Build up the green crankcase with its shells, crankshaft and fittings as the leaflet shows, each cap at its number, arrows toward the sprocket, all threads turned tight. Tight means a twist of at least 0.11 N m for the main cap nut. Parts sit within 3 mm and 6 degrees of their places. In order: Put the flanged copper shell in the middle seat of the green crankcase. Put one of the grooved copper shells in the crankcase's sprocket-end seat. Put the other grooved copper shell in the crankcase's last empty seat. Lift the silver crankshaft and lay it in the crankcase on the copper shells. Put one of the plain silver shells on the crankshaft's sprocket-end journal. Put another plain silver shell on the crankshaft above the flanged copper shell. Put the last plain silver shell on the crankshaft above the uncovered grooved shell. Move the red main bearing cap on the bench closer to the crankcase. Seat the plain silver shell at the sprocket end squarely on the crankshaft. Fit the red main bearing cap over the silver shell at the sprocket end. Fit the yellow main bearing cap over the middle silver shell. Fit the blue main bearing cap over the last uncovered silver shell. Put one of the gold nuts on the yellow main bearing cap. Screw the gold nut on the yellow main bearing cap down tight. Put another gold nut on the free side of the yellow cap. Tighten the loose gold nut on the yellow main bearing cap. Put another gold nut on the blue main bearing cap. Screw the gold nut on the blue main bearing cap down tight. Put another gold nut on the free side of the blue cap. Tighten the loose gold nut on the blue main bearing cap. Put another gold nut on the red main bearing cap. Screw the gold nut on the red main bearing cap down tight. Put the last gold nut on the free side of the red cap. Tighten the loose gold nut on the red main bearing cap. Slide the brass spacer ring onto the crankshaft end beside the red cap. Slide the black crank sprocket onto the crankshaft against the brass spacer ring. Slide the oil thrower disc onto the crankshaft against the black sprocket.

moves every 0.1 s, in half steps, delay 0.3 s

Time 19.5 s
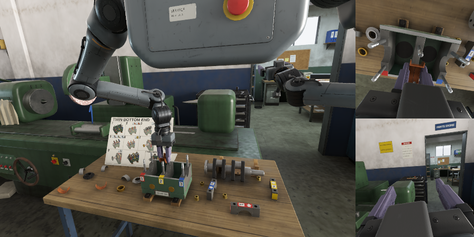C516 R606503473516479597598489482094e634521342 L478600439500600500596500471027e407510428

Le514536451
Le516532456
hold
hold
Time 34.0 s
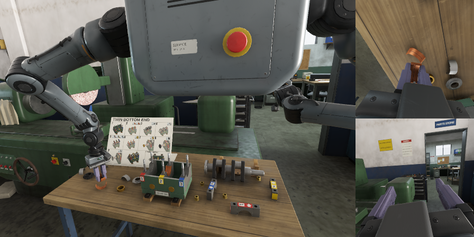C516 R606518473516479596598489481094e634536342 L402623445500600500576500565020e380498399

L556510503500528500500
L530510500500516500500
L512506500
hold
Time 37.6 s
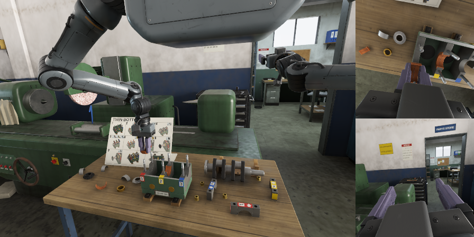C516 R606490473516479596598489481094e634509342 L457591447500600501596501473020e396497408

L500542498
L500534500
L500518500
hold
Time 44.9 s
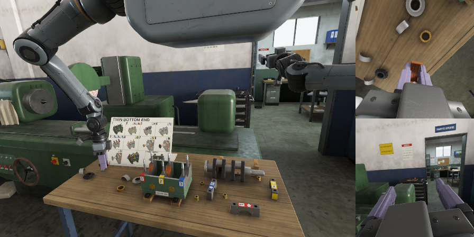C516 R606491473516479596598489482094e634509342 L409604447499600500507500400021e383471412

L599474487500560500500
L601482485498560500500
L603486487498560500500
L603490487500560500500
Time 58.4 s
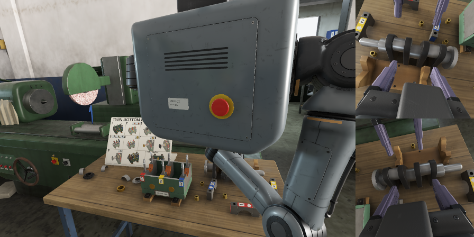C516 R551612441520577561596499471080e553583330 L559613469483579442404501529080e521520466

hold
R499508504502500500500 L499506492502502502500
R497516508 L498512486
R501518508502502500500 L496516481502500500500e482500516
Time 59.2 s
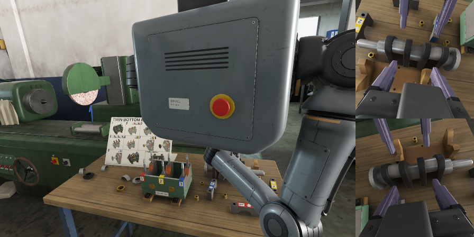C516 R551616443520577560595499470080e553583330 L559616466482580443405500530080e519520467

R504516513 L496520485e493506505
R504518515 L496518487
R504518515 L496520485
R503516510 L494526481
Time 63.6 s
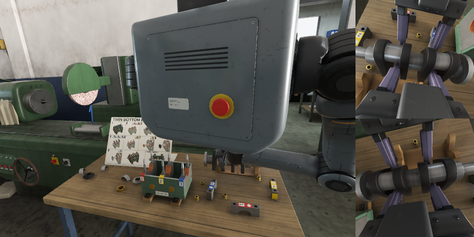C516 R553613448517584551595499470062e607574364 L556613459480575437405500530062e516517471

hold
R501488506504500501500 L501494506498500502500e513500494
R501498508502500500500 L501504508496500503500e525506481
R503504510500502502500 L501510508494502503500e532508474
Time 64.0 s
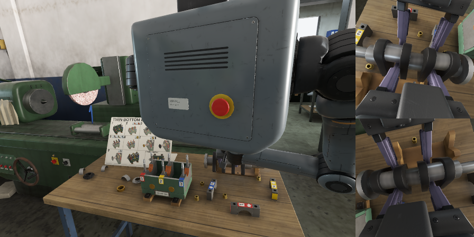C516 R553613448517585550595499470062e606574364 L556614459481576437404500529062e515518471

R503506510500502502500 L503512508494502503500e534512470
R505504511500502500500 L503514508496500503500e528516473
R505502511502502500500 L503510508496502503500e524516471
R505496511502502500500 L503504508e519510478
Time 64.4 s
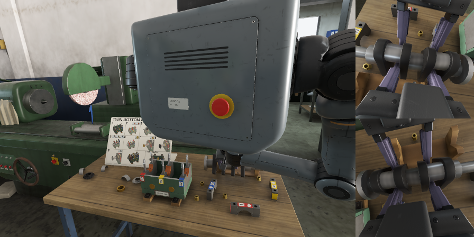C516 R552617448516586548596499471062e602577360 L556618458480574435404500529062e518521468

R505492511 L503498508e510504487
R504488513 L503494510e507500493
R504490513 L503492510500500502500e505500495
R505492511 L503494508e503500494
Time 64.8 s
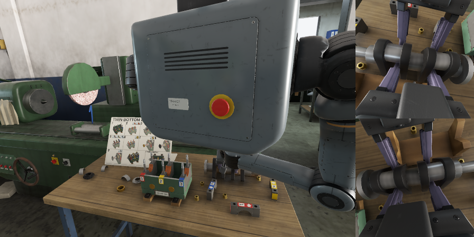C516 R552622447515588545596499471062e597580355 L556623458480571433404500529062e523526463

R505498511 L501498508e503502494
Le502500498
L501500506e500502498
Le501504496
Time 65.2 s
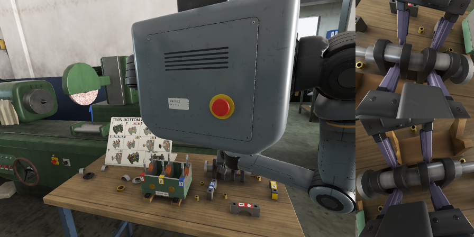C516 R552623448514588546596500471062e596580354 L556624458479571433404500529062e524527461

Le500502498
Le500500500
Le500500500
hold
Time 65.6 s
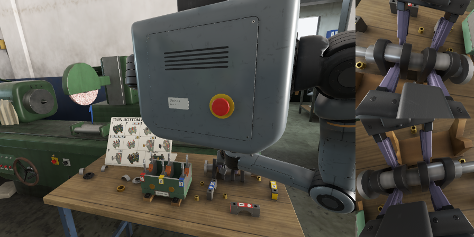C516 R552623448514588546596500471062e596580354 L556624458479571433404500529062e524527461

R504514513502502498512 L501508504500500500512
R505514511 L500506502
R503512506 L498502500
hold
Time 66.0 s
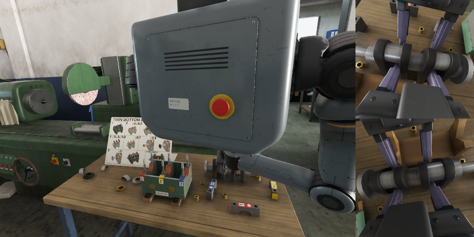C516 R552623448514588546596500471062e597580354 L556624458479571433404500529062e524527461

hold
hold
hold
R500502500502500498500 L496502501502500500500
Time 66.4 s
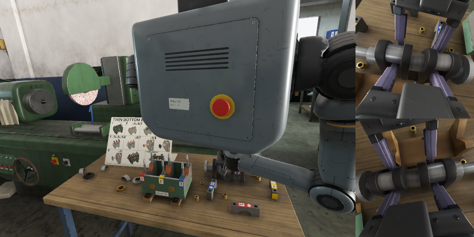C516 R553624449515587547595499470074e596581354 L557624458479571433404500529074e524527461

R500504502506500499500 L496502501504500501500
R500504502508500497500 L496504501506500499500
R500506502510500497500 L496504501510500497500
R501508506514500498500 L496504501510500497500
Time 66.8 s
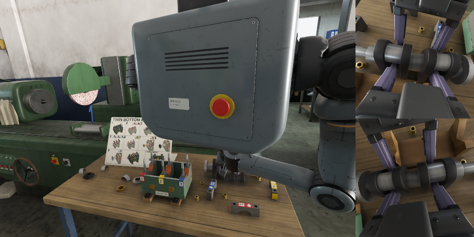C516 R553625449516586548595499470074e597580355 L556624458479572433404500529074e523527462

R499508504515498496500 L498502502508500497500
R502506502511498495500 L498502502508500497500
R502504502508500499500 L500500502506500499500
R500502502
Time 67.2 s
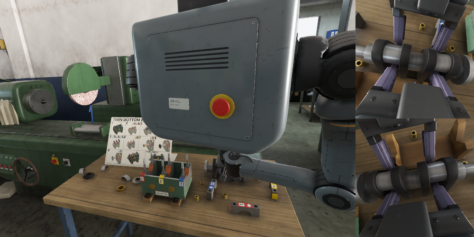C516 R553626450518580557596500470074e600579355 L556625459481577439404499529074e518525467

hold
L500498500500500498500
hold
L500500500
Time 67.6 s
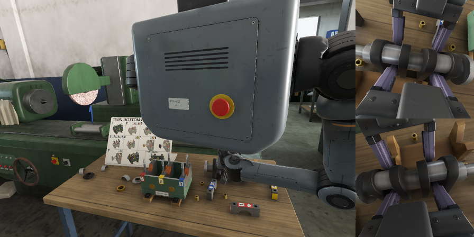C516 R553627450518578560596500470074e600579354 L556625459481579441404499529074e516524468

R500500500500500498460 L500500500500500502460
R500500500500500498460 L500500500500500500460
R500500500500500500460 L500500500500500500460
hold
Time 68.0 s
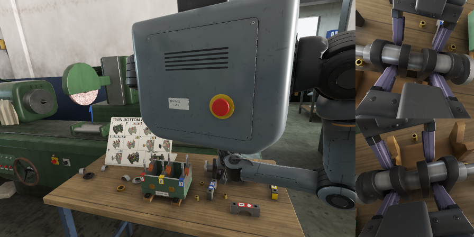C516 R553627450519578560596500471074e601579355 L556625459482579441404499529074e516524469

R502500500500500500460 L498500502500502500490
R502500500500500500490 L498500502500502500490
R502500500500500500490 L498500502500502500490
R502500500500500500490
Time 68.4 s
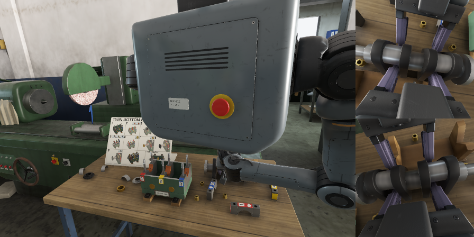C516 R553627450518578560596500471067e600579355 L556625459482579441404500529066e515524469

hold
R502494500 L498494500
R502486500 L498484500
R502476500 L498476502
R503464504 L499466504
R504450513506502501500 L501452510500502500500
R506440517510502501500 L504442515502500500500
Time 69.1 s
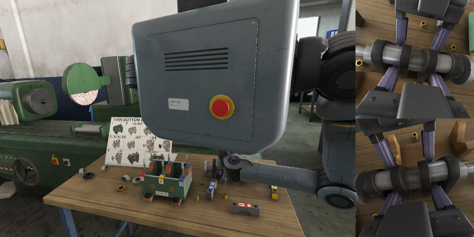C516 R553627449518579559596499471067e601579355 L556625458482580442404500529066e514524470

R506442517510502501500 L503442510500500498490
R504450513508502499500 L501452506500502498490
R503462510 L501462504498502500490
R503464508 L501474506496500501490
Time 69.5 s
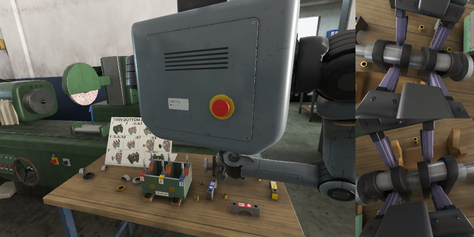C516 R553620449518578560596499472067e604577359 L556618458482581444404499529063e511519473

L503468508
L503470510498502500500
R503482510506500503490
R503484510506500503490
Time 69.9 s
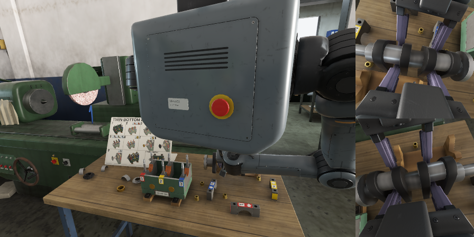C516 R553616448520577560596498471064e607573367 L556615458483582445404498527062e508516475

R503486508504500501490
R507484509504500501490
R507484511504500501490
hold
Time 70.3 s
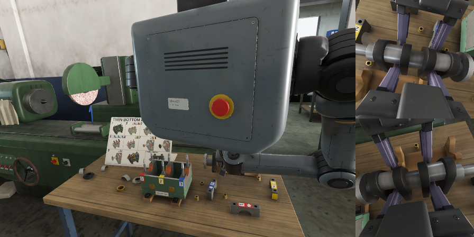C516 R552615448519577561596500471062e607573367 L556614458484582446404500528062e507515476

R505484511 L501474506
R505476511e510476519 L501468506e513474496
R504466513e508466517 L501458508e515464496
R506456513e504460515 L503448508e515458496
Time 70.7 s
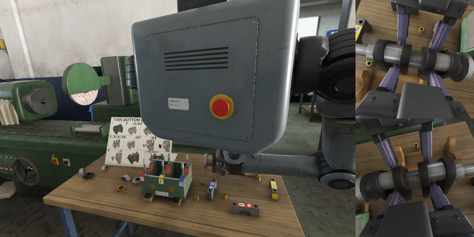C516 R552615448519577561596500471062e607573366 L556614458484582446404500528062e507515476

R506450513e504456515 L503440508e513454496
R505444511e508450519 L501430506e508448497
R505438511e509444525 L501426506e508444499
R505440511e508448519 L501428506e508446497
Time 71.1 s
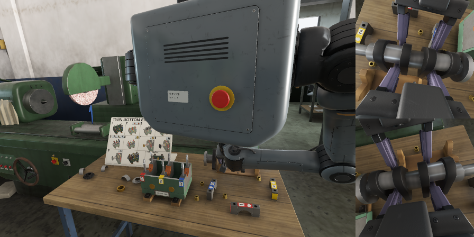C516 R552609448519577562596500471062e608567367 L556608458484582446404500528062e507509476

R505446511e503454510 L501434506e511450495
R505450509e503454508 L501438504e513450496
R505450509e505452511 L501438504e513450496
R507450511e505454511 L503436506e513450496
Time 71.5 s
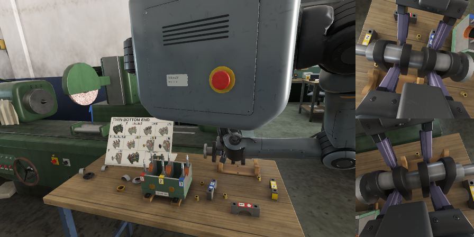C516 R552600449519576562596500471062e608559369 L556598459484583446404499528062e507501477

R506450513e503456510 L503438508e513452496
R505452511e503456508 L503440506e513454496
R505452509e503456508 L501438506e511452495
R505450509e503456510 L501438504e511452495
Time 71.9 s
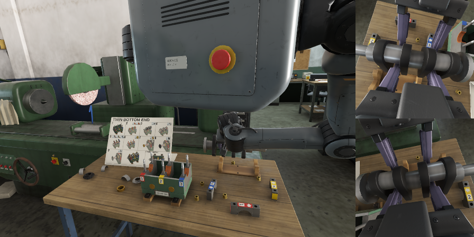C516 R553590449519576562596500471062e608548369 L556589459484582446404500528062e507490477

R505450511e503454510 L501438506e511452495
R505446511e504452513 L501434506e511450495
R505446511e504452513 L503434506e511450495
R507448511e503454508 L503436506e513450496
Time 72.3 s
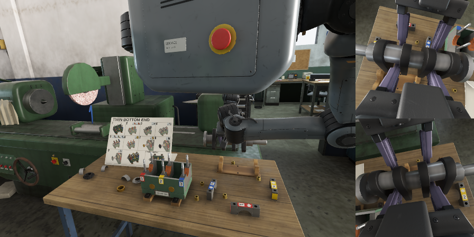C516 R552583448519576562596500471062e608542369 L556582458484582446404500528062e507484477

R505448511e505454511 L503436506e511450495
R505450509e505454511 L501438504e510450497
R505452509e503456508 L501440506e511452495
R505450511e503456508 L501438506e511452495
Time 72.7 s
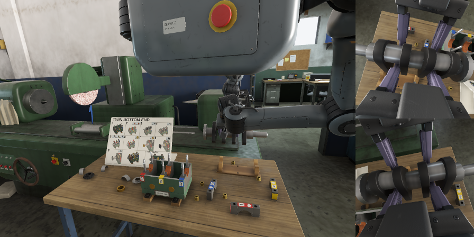C516 R552574449519576562596500471062e608534369 L556573459484582446404500528062e507476477

R505448511e504452513 L501436506e511450495
R507448511e505454511 L503436506e513450496
R507448509e505454511 L503436506e511450495
R505450509e504454513 L501438504e510450497
